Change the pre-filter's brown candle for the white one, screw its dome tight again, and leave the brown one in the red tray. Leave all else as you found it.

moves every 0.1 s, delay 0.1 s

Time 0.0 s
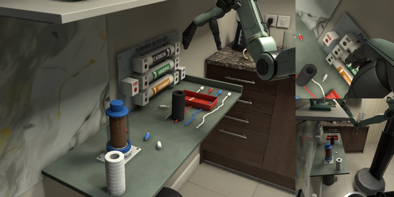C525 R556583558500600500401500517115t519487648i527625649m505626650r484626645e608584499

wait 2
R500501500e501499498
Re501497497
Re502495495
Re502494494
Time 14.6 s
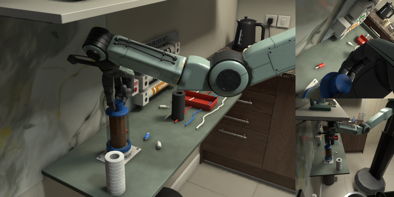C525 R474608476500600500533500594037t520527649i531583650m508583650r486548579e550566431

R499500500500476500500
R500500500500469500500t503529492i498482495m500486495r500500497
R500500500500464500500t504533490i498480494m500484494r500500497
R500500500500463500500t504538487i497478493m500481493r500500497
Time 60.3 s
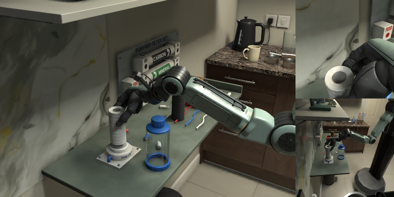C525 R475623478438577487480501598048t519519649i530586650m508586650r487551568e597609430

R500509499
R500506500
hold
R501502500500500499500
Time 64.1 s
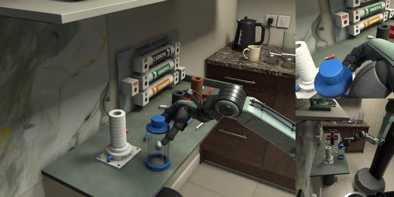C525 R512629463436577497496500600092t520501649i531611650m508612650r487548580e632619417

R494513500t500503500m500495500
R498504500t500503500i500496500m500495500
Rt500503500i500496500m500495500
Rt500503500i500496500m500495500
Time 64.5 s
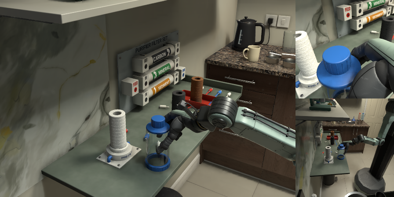C525 R509636463436577497496500600083t520504649i531607650m508606650r487548580e631619417

Rt500503500i500496500m500495500
Rt500503500i500496500m500499500
Rt500503500i500496500
Rt500498500i500496500
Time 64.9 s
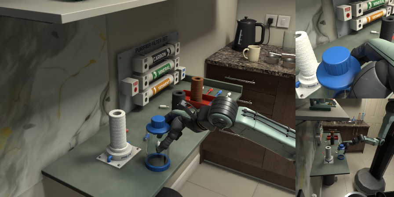C525 R509636463436577498496500600074t520508649i531601650m508602650r487548580e631619417

Rt500506500i500497500m500495499r500500499
Rt500516499i499494499m500491498r500500496
Rt501525498i499491499m500488498
Rt501523498i499490499r500500496
Rt501524498i499487499m500487498r500500497
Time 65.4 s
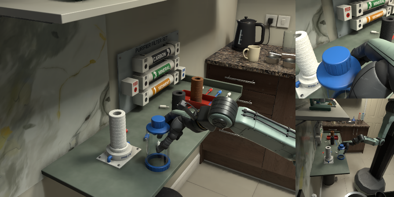C525 R509636463436577497496500600071t520510649i531600650m508600650r487549576e631619417

Rr500500497
R500498500r500501497
R500492500500499500500
R500482500500497500500r500501497
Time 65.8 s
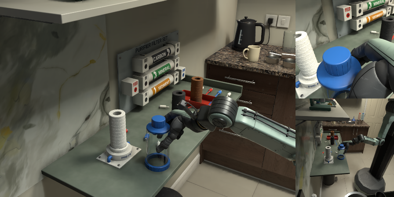C525 R509635463436577497496500600070t519510649i530599650m508599650r487549572e631619417

R500468501500496500500
R500456501500495500500r500501497
R500450501500494500500
R500448501500493500500
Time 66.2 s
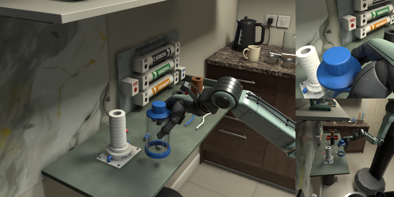C525 R509620463436577493489500599070t519510649i530599650m508599650r487550569e627619418

R499447502500493499500t502524498i499488499r500501499
R496448503500493499500
R488453506500491500500
R479460510500489500500
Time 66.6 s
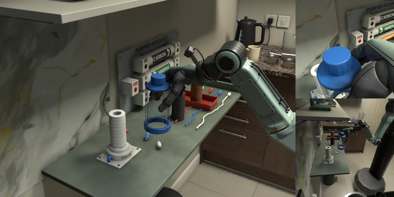C525 R508597463438577486478500598070t519510649i530599650m508599650r487551567e614616423

R468471515500487499500
R459481518500486499500
R453490521500485500500
R453497521500486501500
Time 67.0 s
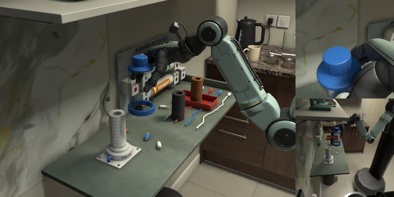C525 R492586469443578474459500591070t519510649i531599650m508599650r487552567e596608433

R459500518500489501500
R468502514500491500500
R480508509500494501500
R490512504
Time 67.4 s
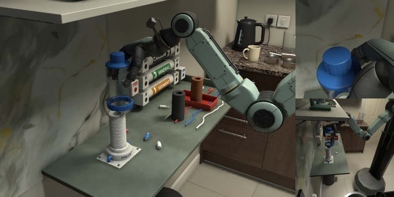C525 R476586476449578464443501582070t519510649i531599650m508599650r487552567e585599443

R497509501
hold
hold
hold
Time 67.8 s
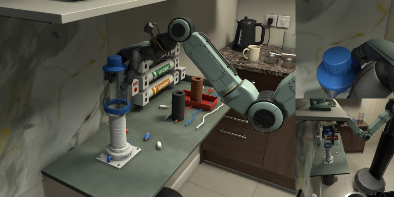C525 R474589477449578464443501582070t519510649i530599650m508599650r487552567e585599443

R500507500500498500500
R499515501500496500500
R499519501500492500500
R499521501500488500500
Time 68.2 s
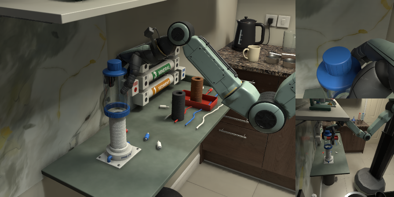C525 R474594477450578461439501579070t519510649i530599650m508599650r487552567e586600443

R499524502500484500500
R498527503500480500500
R498529503500477500500
R498530502500476500500
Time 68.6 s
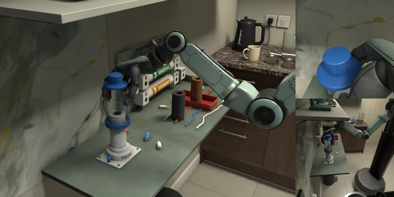C525 R474605477463578450420501560070t519510649i531599650m508599650r487552567e587599447

R497529502500478500500
R498527502500479500500
R498523501500482501500
R498519501500486501500
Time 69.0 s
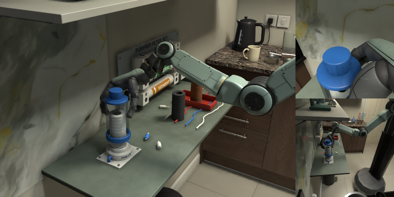C525 R473618477482578440404501530070t519510649i530599650m508599650r487552567e583593456

R500515500500491500500
R500512499501495500500
R500510499
R500509500
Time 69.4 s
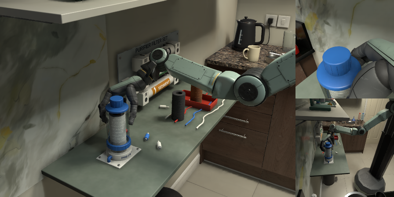C525 R473625477489578438401500517070t519510649i530599650m508599650r487552567e579587460

R501506500500503500500
R502503499500505500500
R502503499500512499500
R503503498500520499500
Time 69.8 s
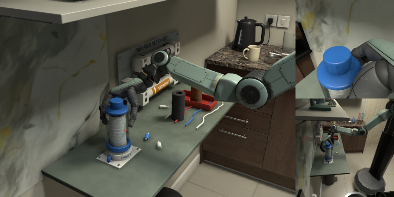C525 R473626478485578439403500523070t520510649i531599650m508599650r487552567e580589459

R504503497500526500500
R504504497500530500500
R504503497500531499500
R504503496499530499500
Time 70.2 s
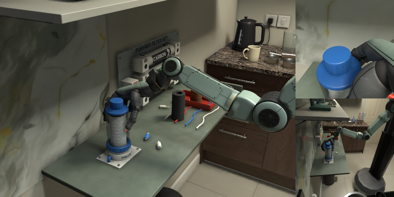C525 R474627478463578450420500560070t521510649i531599650m508599650r487552567e591602447

R503503496499528500500
R503503496500527500500
R503503496500527499500
R502503495500527499500
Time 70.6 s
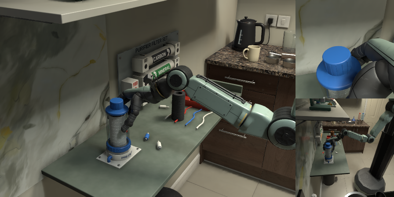C525 R474627477445578469452500588070t521510649i531599650m508599650r487552567e598609436

R501503495500528500500
R501503495500528500500
R501503495500529499500
R500503495499530499500
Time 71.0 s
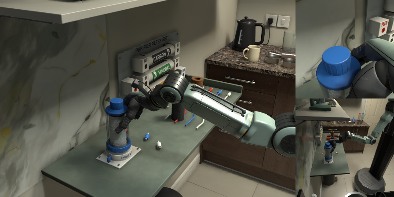C525 R475627477437578495491500600070t521510649i531599650m508599650r487552567e597610428

R499503495499532500500
R499503495500534500500
R498503495500532499500
R498502496499529499500
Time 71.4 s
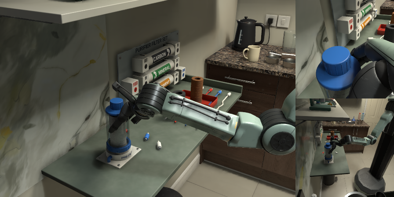C525 R475627476442577525539500592070t520510649i531599650m508599650r487552567e585604423

R498502497499522499500
R499502498500515499500
R500502499500508500500
hold
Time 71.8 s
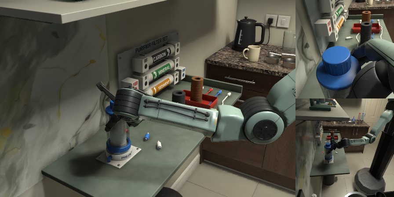C525 R475627475451578540564500577070t520509649i531599650m508599650r487552567e571594420

hold
R500500500t500519499i499491500m499491499
R500499500499499500500t500506500i500497500m500497500
Rt500499500i500501500m501500500
R500498500500499500500m500501500
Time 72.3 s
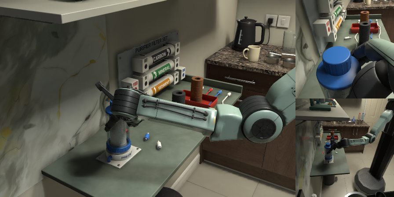C525 R475627475452578540564500577071t520509649i531600650m508599650r487552567e571593420

R500492500499498499500
R499483501498495497500t500499500i500501500m500501500
R499470502496491494500t500497500i500503500m500503500
R499461502495488492500t500494500i500508500m500508500r500499503
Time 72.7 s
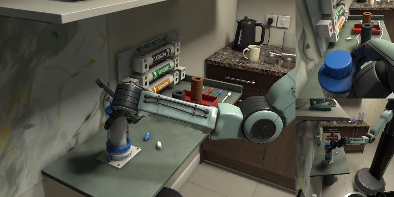C525 R475623476452580537561500580075t520507649i531601650m508601650r487552567e571593421

R499464502496486492500t500494500i500509500m500511499r500499506
R499474502497484491500t500497500i500506500m500506500r500499506
R499486502499479488500t499500500i500502500r500499507
R498494502501474487500m500499500r500499506
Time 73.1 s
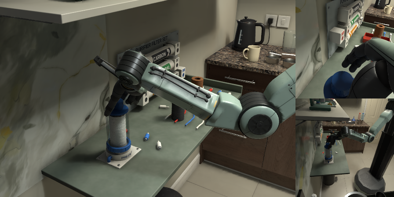C525 R474609476457588521542499591090t520501649i531611650m508611650r487550573e570592424

R498498502501471486500r500499505
R498498502501469485500
R498498502501468485500r500499501
R497499501501468484500
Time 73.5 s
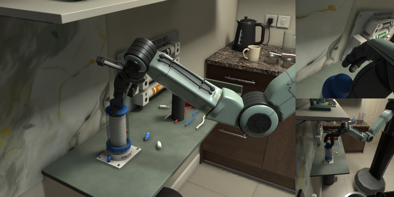C525 R474607476471595507499493600089t519502649i531611650m508610650r487549579e572593428

R497499502502469485500
R497499501501470486500
R498499500501476489500
R499499500501484492500
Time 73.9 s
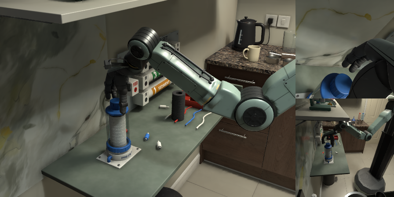C525 R474607476493600500451497587089t519502649i531611650m508610650r487548580e570591433

R499500500500492496500
hold
hold
hold
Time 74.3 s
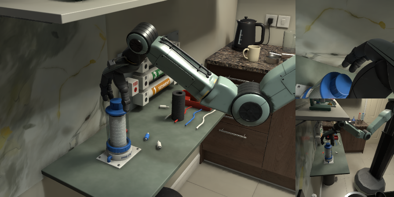C525 R473607476500600500438500579089t519502649i531611650m508610650r487548580e569589435

R501500500500485500500t500501500i500497500m500497500
R500501500500469500500t500503500i500495500m500495500
R500501501500463500500i500495500m500495500
R501500501500461500500t500503500i500495500m500495500
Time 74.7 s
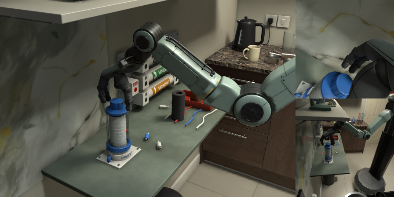C525 R473607476501600500418501557084t519504649i531607650m508607650r487548580e571591437

R501501501499460500500t500503500i500495500m500495500
R500501500499460501500t500503500i500495500m500495500
R499500500499461501500t500503500i500495500m500495500
R500500501499461500500t500504500i500495500m500495500
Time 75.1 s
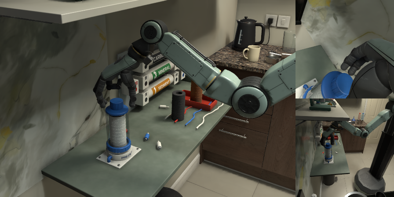C525 R474608476500600501400500500074t519507649i531601650m508600650r487548580e573589446

R500500501499461500500i500495500m500495500
R500500501499463500500t500504500i500495500m500495500
R500500500499464500500t500504500i500495500m500495500
R500499500499467500500t500504500i500495500m500495500
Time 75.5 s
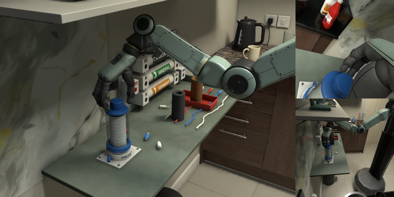C525 R474608476500600501416501445063t520511649i531594650m508594650r487548580e568579455

R500499500500472500500t500504500i500495500m500495500
R500500500500476500500t500505500i500495500m500495500
R500500500499485500500t500505500i500495500m500495500
R500499500500496500500t500505500i500495500m500495500
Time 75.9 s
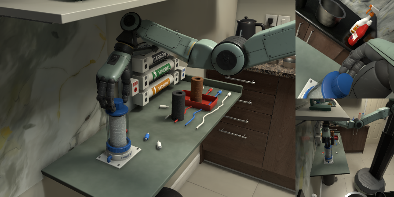C525 R474608476500600500446500416051t520517649i531588650m508587650r487548580e560564461

Rt500505500i500495500m500495500
R500500500500502500500t500505500i500495500m500499500
Rt500506500i500498500
R500500501500501500500t500506500i499500500m500501500
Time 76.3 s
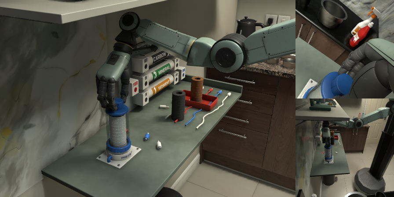C525 R473608476500600500445500416041t520523649i531583650m508584650r487548580e559562461

R501500501500503500500t500506500
R501500500500506500500t500506499i499495499m500497499
R500500500500513500500t502519495i499487497m500489496r500501497
R499500500500521500500t504532490i498480495m499482494r500500496
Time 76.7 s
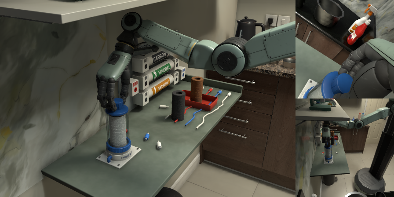C525 R474608476500600500439500420037t519527649i531583650m508585650r487548579e560564461

R500500500500528500500t504538487i498479494m499481493
R500500500500533500500t504538487i497478493m499481493r500500497
R500500500501535500500r500500497
R500500500501537500500r500500497
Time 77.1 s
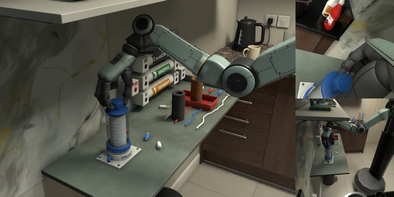C525 R473608476501600500411501455034t519529649i531581650m508583649r487549575e567578456

R500500500500539500500r500501497
R501500500500539500500r500501497
R501500500501539500500
R500500500501540500500m500481493r500501497
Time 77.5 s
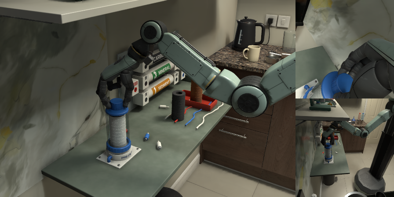C525 R473608476500600500401501512034t519529649i531582650m507583650r487549571e573589447

R501500500500540500500
R501500500500539500500
R501500500501539499500r499502499
R501500500501539499500
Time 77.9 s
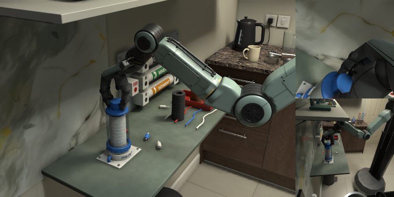C525 R473608476500600499426500567034t519529649i531582650m508583650r487551568e572592438

R501500500500540499500
R501500500500541499500
R501500500501540499500
R501500500500537500500
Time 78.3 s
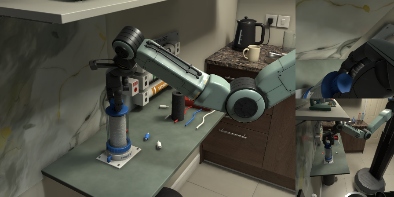C525 R473609476500600499479501598034t520529649i531581650m508582650r486552568e564585432

R501499500500534500500
R501499500500531499500
R501499500500526499500
R501499500500519500500
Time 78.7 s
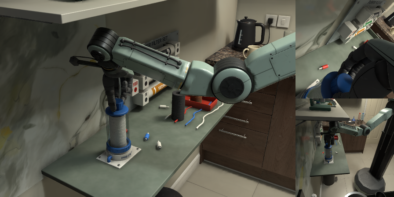C525 R473609476500600500529500596034t520528649i531581650m508582650r486552568e553570431

R501499500500512500500
Rt503535489i497480494m499483494
Rt504538486i497478493m499481493
hold
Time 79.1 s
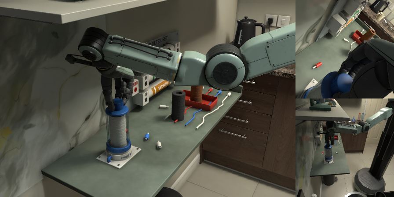C525 R473609476500600500543500590034t520528649i531581650m508582650r486552568e548562431

hold
Rt502524493i498487496m500489496
R501499500500498500500t500504500i499498500m500498500
Rt500499500i500501500m500501500
R501499499500498500500
R500500499500496500500i500501500m500501500
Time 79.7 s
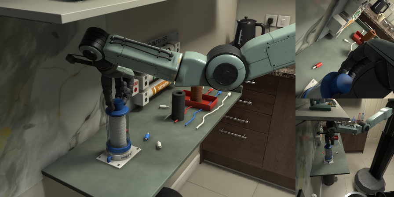C525 R474608476500600500542500591038t520526649i532583650m508583650r486552568e548562431

R500500500500493500500t499500500i500501500m500501500
R500500500500486501500t499497500i500504500m500504500
R500500500500478501500t499494499i499508499m500508499r500498505
R501500500500471500500t499495500m500506500r500499506
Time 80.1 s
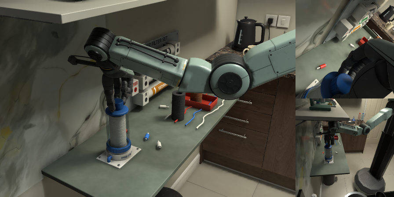C525 R473608476500600500526500597043t520524649i532586650m508587650r486552568e551568431

R501500500500467500500t500498500i499503500r501499506
R500500500500465500500r501499506
R500500500500463500500t500501500r500498505
R500500500500461500500t500501500r500498504
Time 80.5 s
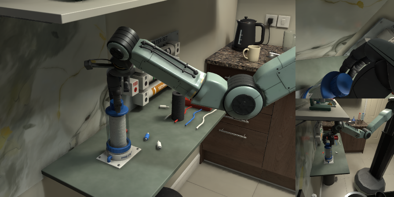C525 R473608476500600500475500597051t520521649i530591650m508591650r487550576e562582431

R501501500500461500500
R500501501499461500500
R500500501499461500500
R500500500499461501500
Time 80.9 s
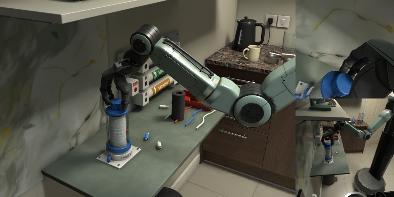C525 R474608476501600500424501566051t520521649i530591650m508591650r487548579e571591436

R500501500499461501500
R500500500499461500500
R500500500499461500500
R500500501499460500500
